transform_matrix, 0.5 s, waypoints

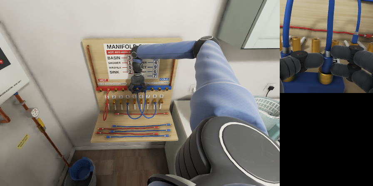R 724 -726 305, 5 -5 -100, 71 70 0, 9, tips 0 -16 157, 15 15 160, -15 18 158. Base. Head -48 37. Camera 114 -75 969, 53 -59 -60, -74 -67 0
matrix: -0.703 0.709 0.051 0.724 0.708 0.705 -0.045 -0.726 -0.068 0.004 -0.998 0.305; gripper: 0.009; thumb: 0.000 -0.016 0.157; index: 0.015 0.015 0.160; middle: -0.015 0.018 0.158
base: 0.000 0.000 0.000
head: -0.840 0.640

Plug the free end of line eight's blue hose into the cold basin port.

matrix: -0.702 0.710 0.050 0.724 0.709 0.704 -0.044 -0.726 -0.066 0.005 -0.998 0.305; gripper: 0.029; thumb: 0.000 -0.028 0.159; index: 0.015 0.026 0.160; middle: -0.015 0.026 0.160
